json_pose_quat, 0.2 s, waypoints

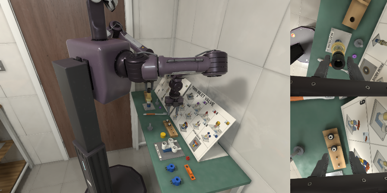R 384 -239 121, 0 0 -100, 72 -70 0, 45. L 478 46 171, 1 0 -100, 91 -41 1, 39. Base. Camera -348 -632 701, 66 57 -49, 66 -75 0
{"right": {"position": [0.384, -0.239, 0.121], "rotation": [0.000, -0.921, -0.389, -0.001], "gripper": 0.045}, "left": {"position": [0.478, 0.046, 0.171], "rotation": [0.001, 0.840, 0.542, 0.004], "gripper": 0.039}, "base": [0.000, 0.000, 0.000]}

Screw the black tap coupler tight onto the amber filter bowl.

{"right": {"position": [0.385, -0.239, 0.121], "rotation": [0.001, -0.919, -0.394, 0.001]}, "left": {"position": [0.471, 0.054, 0.211], "rotation": [0.001, 0.839, 0.544, 0.005]}}
